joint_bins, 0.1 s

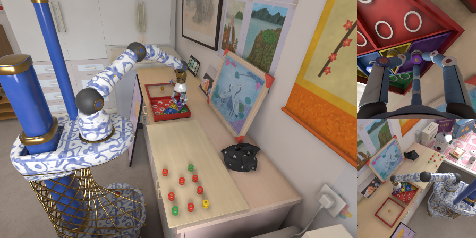R joints -47 61 -26 64 26 61 20, 556 338 39, 0 1 -100, 100 1 0, 31, tips 0 -23 146, 21 12 146, -20 12 147. Torso joints 524. Base. Camera 223 -821 723, 22 79 -56, 97 -25 4

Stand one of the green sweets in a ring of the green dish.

128 127 128 128 128 129 128 57 128 128 128 128 128 128 128 128 128 128 128 128 128
